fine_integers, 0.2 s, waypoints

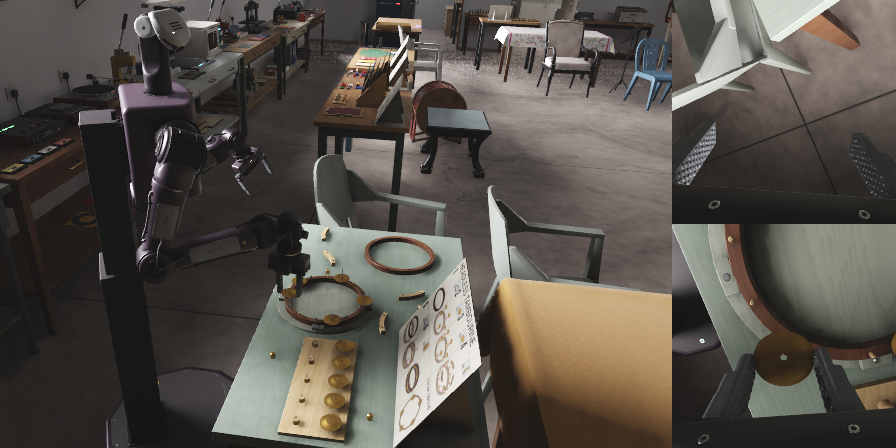R 332 -262 90, -1 0 -100, 76 -65 0, 48. L 399 320 194, 46 13 -88, -78 -41 -47, 110. Base. Camera -60 -1523 973, 35 82 -45, 93 -37 3
33245,-26209,8953,28496,13209,-93,4803,39934,31967,19436,-23204,14464,-4614,11000,0,0,0

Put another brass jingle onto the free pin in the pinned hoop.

33273,-26119,6269,28464,13175,16,3852,39910,31874,19484,-23218,14474,-4582,11000,-9,-33,0
